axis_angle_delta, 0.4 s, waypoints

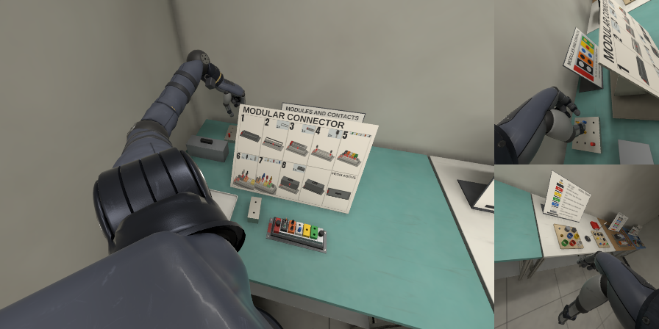R 408 -364 337, 0 0 -100, 100 0 0, 96, tips 15 -12 123, 21 106 124, 4 106 125, -13 107 122, -28 104 102. L 408 674 169, 0 -5 -100, -96 27 -2, 7, tips 15 -32 124, 15 -63 126, 6 -44 74, -10 -40 66, -22 -39 60. Base. Head 59 49. Camera 91 67 646, 34 56 -75, 85 -52 0

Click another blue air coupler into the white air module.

right position: 0.0 0.0 0.0
left position: 5.6 2.8 -4.8; rotation: 0.27 0.04 0.96 10.3; gripper: 0.7; thumb: 0.0 0.0 0.0; index: 0.0 -0.1 0.0; middle: 0.0 0.0 -0.1; little: 0.0 0.0 0.0
base: 0.0 0.0 0.0
